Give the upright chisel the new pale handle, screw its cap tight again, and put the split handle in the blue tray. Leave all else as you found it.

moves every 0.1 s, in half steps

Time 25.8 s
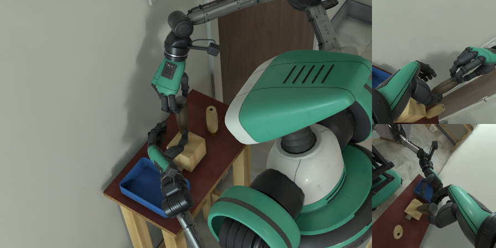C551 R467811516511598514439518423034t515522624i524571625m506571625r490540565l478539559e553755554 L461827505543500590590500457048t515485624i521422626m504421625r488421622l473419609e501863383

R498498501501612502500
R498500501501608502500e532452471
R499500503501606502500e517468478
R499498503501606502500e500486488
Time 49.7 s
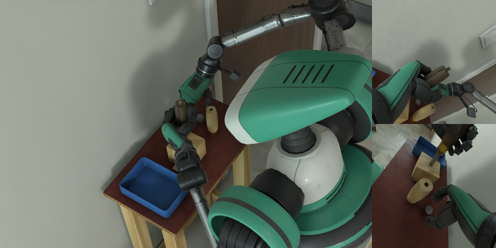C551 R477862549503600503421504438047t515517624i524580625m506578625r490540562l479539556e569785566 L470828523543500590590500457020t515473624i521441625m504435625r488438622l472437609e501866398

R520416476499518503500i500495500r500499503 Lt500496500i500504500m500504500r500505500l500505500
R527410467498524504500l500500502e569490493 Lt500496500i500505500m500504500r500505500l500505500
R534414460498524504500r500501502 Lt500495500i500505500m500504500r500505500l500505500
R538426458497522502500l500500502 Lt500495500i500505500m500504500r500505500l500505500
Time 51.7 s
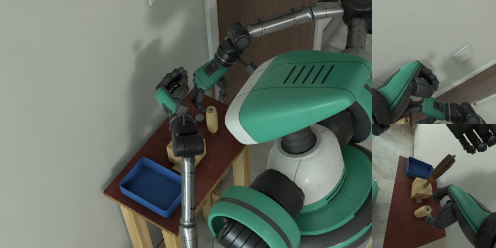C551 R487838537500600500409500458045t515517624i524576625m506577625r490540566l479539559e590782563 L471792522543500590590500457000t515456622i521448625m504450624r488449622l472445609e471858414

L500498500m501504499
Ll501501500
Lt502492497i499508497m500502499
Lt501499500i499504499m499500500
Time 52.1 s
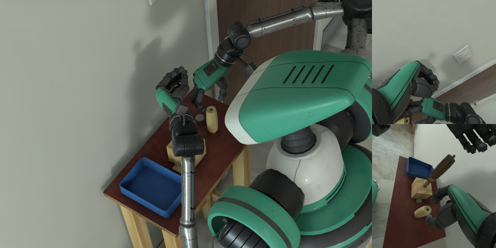C551 R487837537500600500409500458045t515517624i524576625m506577625r490540566l479539559e590782563 L471792522543500590590500457000t515456622i521448625m504451624r488449622l473446609e471858414

Lt500503500i500499500m500496501r500496500l499496501
L500502500t500515501i501487501m500484502r500490500l498487501
L500504500t500525501i501474501m500479501r500479501l499476500
L499506498t500525501i500475500m500478500r500478500l500482500
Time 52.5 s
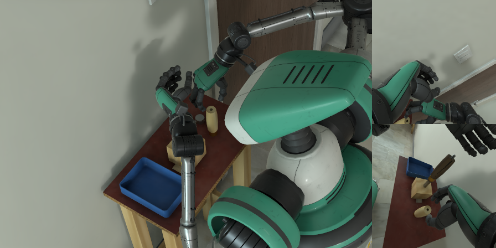C551 R487837537500600500409500458045t515517624i524576625m506577625r490540566l479539559e590782563 L471792523543500590590500457027t515474624i522431626m504434625r488434623l471429610e472858414

L499508498t500516501m500484500l500488500
L500510500i499495499r500491499l501493499
L500510500
L500510500m500499500
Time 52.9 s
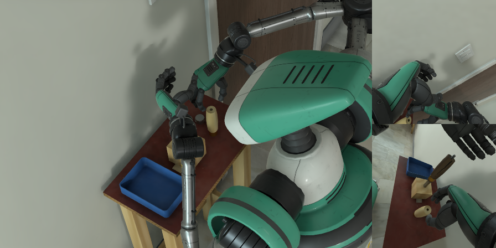C551 R487837537500600500409500458045t515517624i524576625m506577625r490540566l479539559e590782563 L470794522543500590590500457048t515485624i521421625m504422625r488422622l472420609e473859412

L501508497
L501510497
L500514500
L500522500
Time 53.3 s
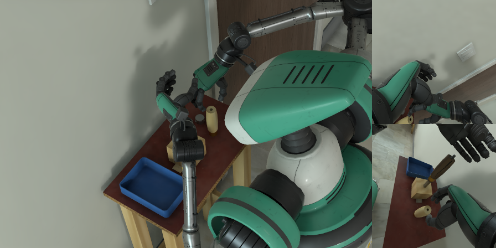C551 R487837537500600500409500458045t515517624i524576625m506577625r490540566l479539559e590782563 L470797522543500590590500457048t515485624i521421625m504422625r488421622l472419609e474860410

L500536500
L500552500
L500562500
L499568498e523506453
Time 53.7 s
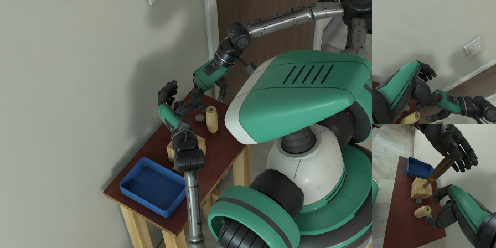C551 R487837537500600500409500458045t515517624i524576625m506577625r490540566l479539559e590782563 L470809522543500590590500457048t515485624i521421625m504422625r488421622l472419609e479862403

L500572500e520504455
L500570500
L500562500
L500552500
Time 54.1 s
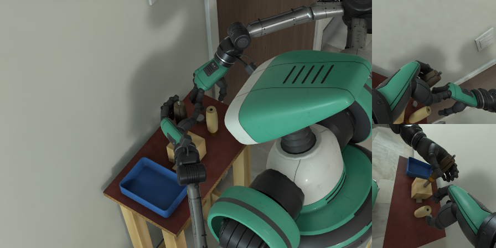C551 R487837537500600500409500458045t515517624i524576625m506577625r490540566l479539559e590782563 L470823522543500590590500457048t515485624i521421625m504422625r488421622l472419609e483863394

L500536500
L500520500
L500508500
hold
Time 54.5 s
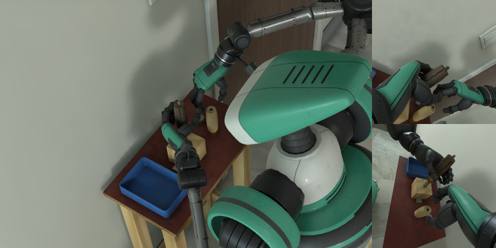C551 R487837537500600500409500458045t515517624i524576625m506577625r490540566l479539559e590782563 L470827522543500590590500457048t515485624i521421625m504422625r488421622l472419609e485863392

hold
Lt500499500i500501500m500501500r500501500l500502500
Lt500495500i500505500m500505500r500505500l500506500
hold
Lt500495500i500505500m500505500r500505500l500506500
Lt500496500i500505500m500505500r500505500l500506500
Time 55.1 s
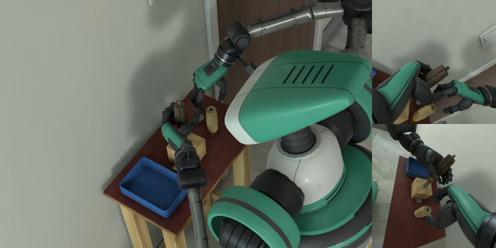C551 R487837537500600500409500458045t515517624i524576625m506577625r490540566l479539559e590782563 L470827522543500590590500457039t515480624i521426625m504426625r488426622l472425609e485863392

Lt500496500m500505500r500505500l500505500
Lt500496500i500504500m500505500r500505500l500505500
Lt500496500i500504500m500505500r500505500l500505500
Lt500496500i500504500m500505500r500505500l500505500
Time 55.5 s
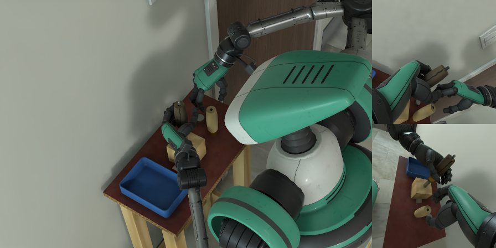C551 R487837537500600500409500458045t515517624i524576625m506577625r490540566l479539559e590782563 L470827522543500590590500457030t515477624i521431625m504432625r488432622l472431609e485863392

Lt500496500i500504500m500505500r500505500l500505500
Lt500496500i500505500m500505500r500505500l500505500
Lt500496500i500505500m500505500r500505500l500505500
Lt500495500i500505500m500506500r500505500l501505500
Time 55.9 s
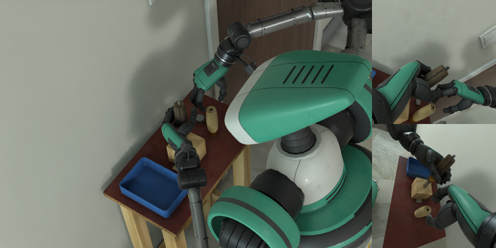C551 R487837537500600500409500458045t515517624i524576625m506577625r490540566l479539559e590782563 L470827522543500590590500457019t515472624i521437625m504439626r488438622l472438609e485863392

Lt500495500i500505500m500506500r500505500l501505500
Lt500495500i500505500m500506500r500505500l500505500
Lt500495500i500505500m500506500r500505500l500505500
Lt500495500i500505500m500505500r500505500l500501500
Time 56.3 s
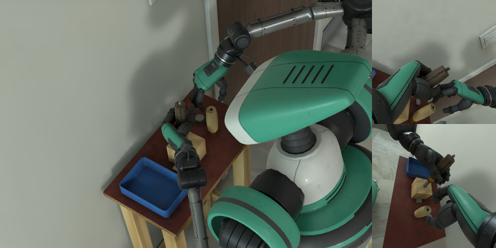C551 R487837537500600500409500458045t515517624i524576625m506577625r490540566l479539559e590782563 L470827522543500590590500457006t515466624i521443625m504446626r488445622l472444609e485863392

Lt500495500i500505500r500505500l500498500
Lt500501500
Lt501493497i499504498m500502498r500505500l500501500
Lt502482494i499509496m500504498l500501500
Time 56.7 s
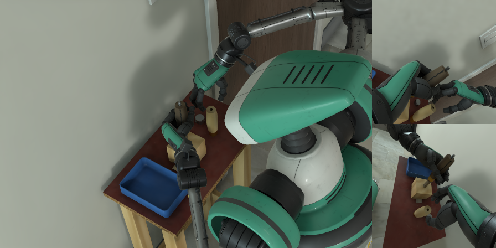C551 R487837537500600500409500458045t515517624i524576625m506577625r490540566l479539559e590782563 L470827522543500590590500457003t515466625i521446626m504449625r487450622l472443609e485863392

Lt503474489i499512494m501506496
Lt502479492m501504498l501502500
Lt502483493
Lt501485494i499511496l501503499
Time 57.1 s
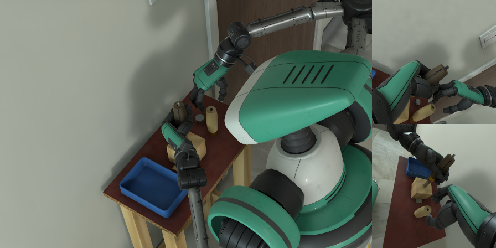C551 R487837537500600500409500458045t515517624i524576625m506577625r490540566l479539559e590782563 L470827522543500590590500457000t516457622i521448624m505452623r487452622l472443609e485863392

Li499510496l501503499
hold
hold
L501494497
L501486497
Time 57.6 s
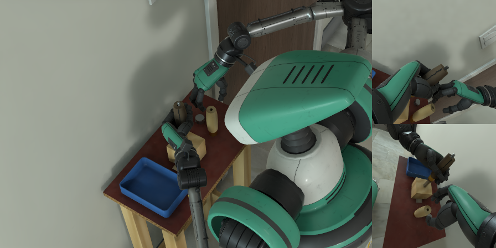C551 R487837537500600500409500458045t515517624i524576625m506577625r490540566l479539559e590782563 L470827522543500590590500457000t516458622i521448624m505452623r487452622l472445609e485863392

L499468498
L499452498
L502444499
L502440499e475496529
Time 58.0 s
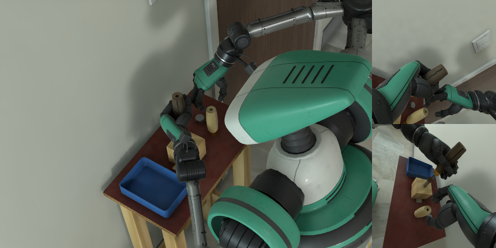C551 R487837537500600500409500458045t515517624i524576625m506577625r490540566l479539559e590782563 L470818522543500590590500457000t516458622i521448624m505452623r487452622l472445609e483863396

L500440500
L500438500
L502438499
L502438499
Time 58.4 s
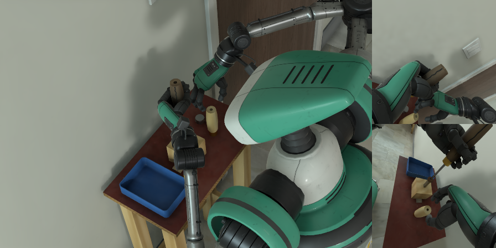C551 R487837537500600500409500458045t515517624i524576625m506577625r490540566l479539559e590782563 L470803522543500590590500457000t516458622i521448624m505452623r487452622l472445609e477861404

L500440500
L500444500e472484538
L502456499
L501470497
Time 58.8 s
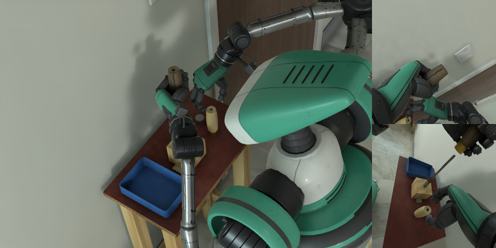C551 R487837537500600500409500458045t515517624i524576625m506577625r490540566l479539559e590782563 L470793522543500590590500457000t516458622i521448624m505452623r487452622l472445609e472859412

L499482498
L500492500t500486494l500502499
hold
hold
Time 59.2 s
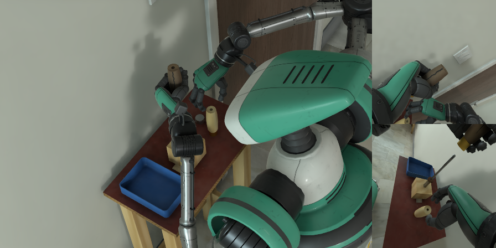C551 R487837537500600500409500458045t515517624i524576625m506577625r490540566l479539559e590782563 L470791522543500590590500457000t516458622i521448624m505452623r487452622l472446608e471858414

R500506500 L495498489499504505500
R499516498 L484498474495508510500
R496530498 L469498453489514521500
R496540498 L461496435486520527500
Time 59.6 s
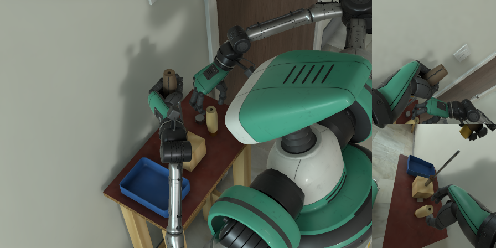C551 R486842537500600500409500458045t515517624i524576625m506577625r490540566l479539559e589783564 L466792515549510587586507450000t516458622i521448624m505452623r487453622l472446608e464854406

R497542499 L456494424485522533500
R500538500 L457492421483524534500
R502528499 L456492424483524534500
R502518499 L459492429485522533500
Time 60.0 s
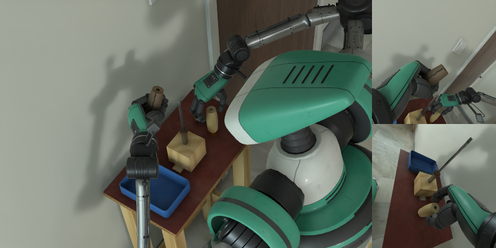C551 R486849537500600500409500458045t515517624i524576625m506577625r490540566l479539559e587785564 L458792500557530577575519437000t516458622i521448624m505453623r487453622l472446608e451839384

L470494446488518523500
R500502500 L481496465492512514500
L491498485497506507500
L498498497499502503500
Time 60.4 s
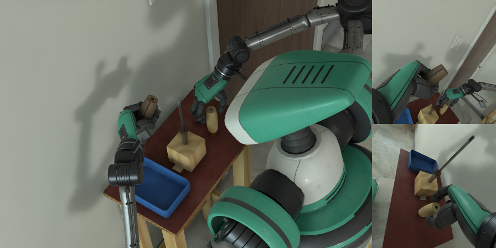C551 R486850537500600500409500458045t515517624i524576625m506577625r490540566l479539559e587785564 L453791492559541569566524429000t516458622i521448624m505453623r487453622l472446608e450833377

L500500500
hold
Rt500502500i500497500m500497500 Lt500487495
Rt500508500i500492500m500492500 L501502497498504504500t500488496
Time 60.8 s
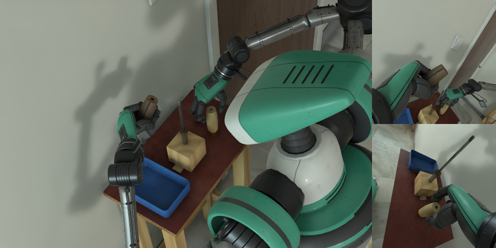C551 R486850536500600500409500458042t515518624i524575625m506575625r490540566l479539559e587785564 L453791492559542569566524429000t516458622i521448624m505453623r487453622l472446608e450833377

Rt500511500i500488500m500488500 L500508496495508510500
Rt500511500i500493500m500493500 L499514491491512520500t500489496i500508497
Rt500503500i500495500m500495500 L499520487488518526500
Ri500499499m500498499 L499522487484522531500
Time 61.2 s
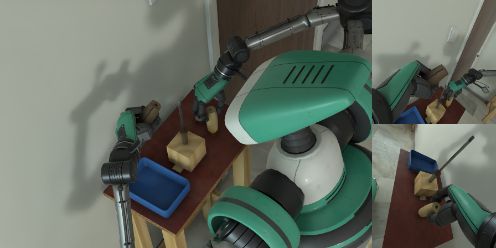C551 R486850536500600500409500458027t515525625i524567626m506567626r490540566l479539559e587785564 L453796489559556559553528420000t516458622i522448624m505453623r487453622l472446608e448831377

Rt501509498i499495499m500494498r500501498l500500498 L499524487483524534500
Rt502518495i499492498m500492497r500500497 L499524487483522534500
R500498500t502519495i499492498m500491497l501500497 L501526486484522531500t499490496i499507497
R502484499t502520494i499490497m500489496r500500497 L501526486485524533500
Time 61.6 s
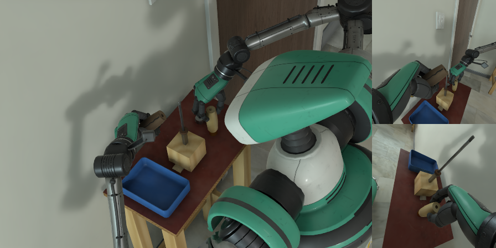C551 R486850537500600500409500458024t515527624i524565625m506566625r490540563l479539557e587785564 L453801486552574543535528410000t516458622i522448624m505453623r487453622l472446608e445827378

R500466500r500500497l501501497 L502524485483524534500
R499438498m499489496 L502524485483522534500t500490497
R497414495r500500497l500500498e503474493 L502526485485522533500
R491402489l500500498 L502526485485522533500i499507498
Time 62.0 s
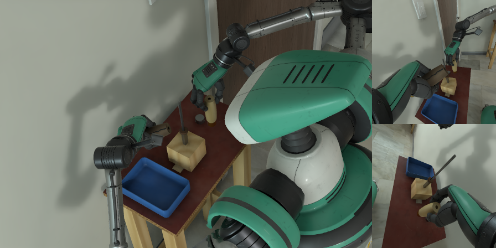C551 R486838536499600500409500458024t515527624i524565625m506566625r490540560l479540554e589782563 L452808482538589525512523403000t515459623i521448624m505453623r487453622l472446608e442823381

R486398485 L502526485483522534500
R480400479r500501498l500501498 L503528486482524532500
R476402475e469454495 L503526486484524531500i499508497
R474402473e464448491 L502526487485522533500
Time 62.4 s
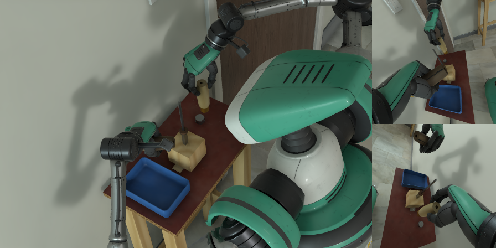C551 R481814531500600500409500458024t515527624i524565625m506566625r490541558l479541552e584774563 L452815478515599507488509401000t515459623i521448624m505453623r487453622l472446608e440820383

R473400472t501519494r499501499l500501499e463450490 L503524486485520530500
R473402472e462452488 L503518489490514522500
R473404472 L502510492494510513500
R472412470r500501499 L502504496497506507500
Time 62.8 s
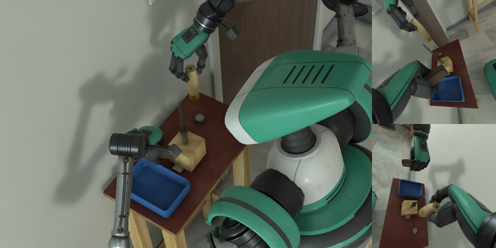C551 R475793525500600500409500458024t515527624i524565625m506566625r490541557l478541551e576763560 L452819476501600500477500403000t515459623i521448624m505453623r487453622l472446608e438818385

R471424468 L500500500
R468452466
R467478464e464470482
R473496472
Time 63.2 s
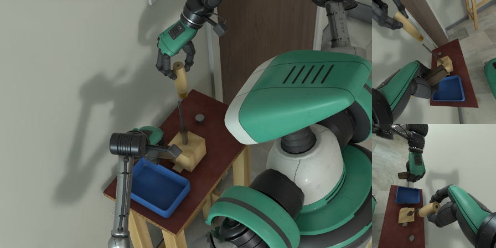C551 R468784518500600500409500458024t515527624i524565625m506566625r490542556l478542551e567756557 L452819476500600500477500403000t515459623i521448624m505453623r487453622l472446608e438818385

R484500482 L502498499
R493502492
hold
hold
hold
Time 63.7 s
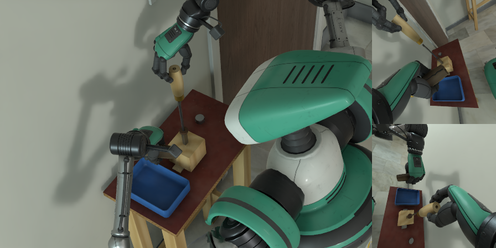C551 R466784516500600500409500458024t515527624i524565625m506566625r490542556l478542551e564755556 L452819476500600500477500403000t515459623i521448624m505453623r487453622l472446608e438818385

hold
R501502497
R500504496
R499508494
R499510494
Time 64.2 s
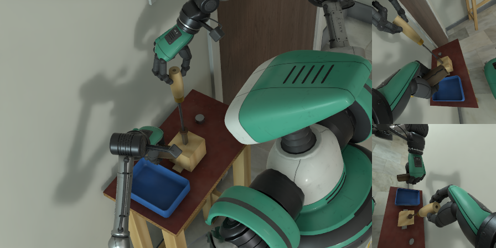C551 R466786516500600500409500458024t515527624i524565625m506566625r490542556l478542551e564755556 L452819476500600500477500403000t515459623i521448624m505453623r487453622l472446608e438818385

R500510496
R500508500
R501508502
R502506499
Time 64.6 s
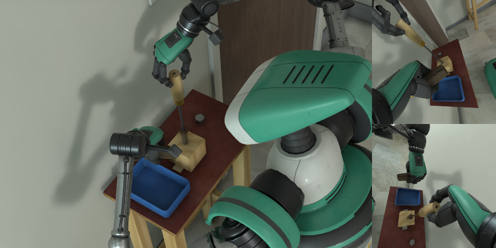C551 R466787515500600500409500458024t515527624i524565625m506566625r490542556l478542551e564756556 L452819476500600500477500403000t515459623i521448624m505453623r487453622l472446608e438818385

R502504499
hold
hold
Rt500519495r500501499
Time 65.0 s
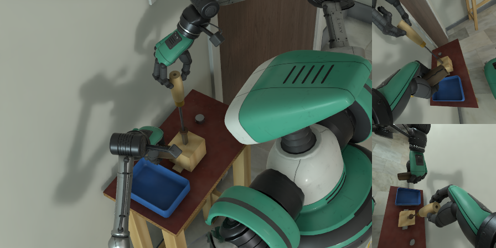C551 R466788515500600500409500458024t515527624i524565625m506566625r490542556l478542551e564756556 L452819476500600500477500403000t515459623i521448624m505453623r487453622l472446608e438818385

hold
hold
hold
R500510500
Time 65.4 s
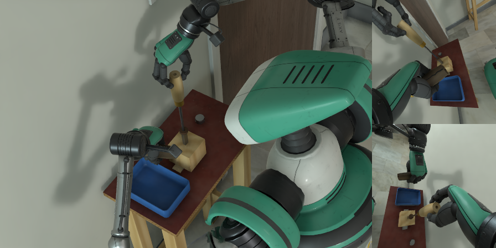C551 R466788515500600500409500458024t514527624i524564625m506566625r490543556l478542551e564756556 L452819476500600500477500403000t515459623i521448624m505453623r487453622l472446608e438818385

R500524500
R500546500
R502564499e504512507
R502572499
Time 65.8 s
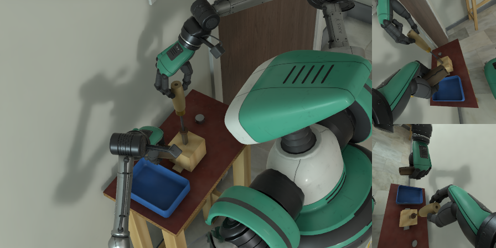C551 R466800515500600500409500458024t514527624i524564625m506566625r490543556l478542551e565758558 L452819476500600500477500403000t515459623i521448624m505453623r487453622l472446608e438818385

R502572499
R500570500
R500562500
R502546499e498510504
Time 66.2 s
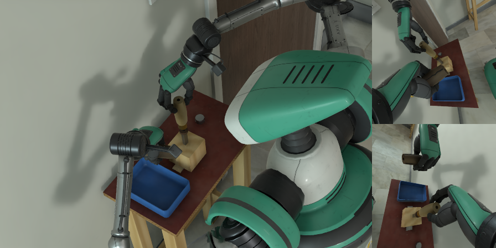C551 R466813515500600500409500458024t514527624i524564625m506566625r490543556l478542551e564763560 L452819476500600500477500403000t515459623i521448624m505453623r487453622l472446608e438818385

R502530499e498504501
R500516500
R500508500
hold
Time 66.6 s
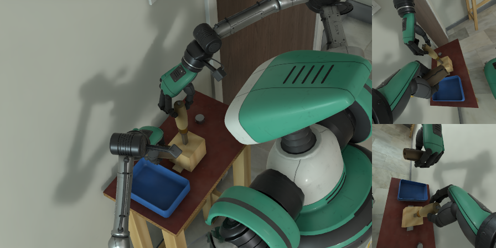C551 R466818515500600500409500458024t514527624i524564625m506566625r490543556l478542551e564764560 L452819476500600500477500403000t515459623i521448624m505453623r487453622l472446608e438818385

hold
Rt501510497i499496499m500495498
Rt501500500i500500501m500499500
Rt500499500i500501500m500501500
Rt500499500i500502500m500502500
Rt500499500i500502499m500503500
Rt500498500i500503500m500503500
Rt500494500i500507500m500506500r500499504l500499501
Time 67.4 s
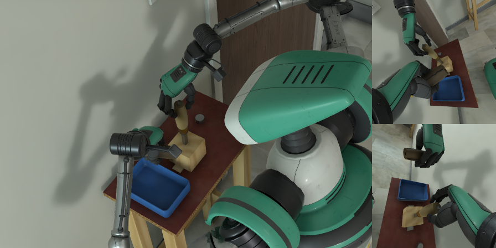C551 R466818515500600500409500458029t515524624i524567625m506569625r490543556l478542551e564764560 L452819476500600500477500403000t515459623i521448624m505453623r487453622l472446608e438819385

Rt500495500r500499503l500498505
Rr500498507l500499504
Ri500502500r500499504l500499503
R500492500l501500502
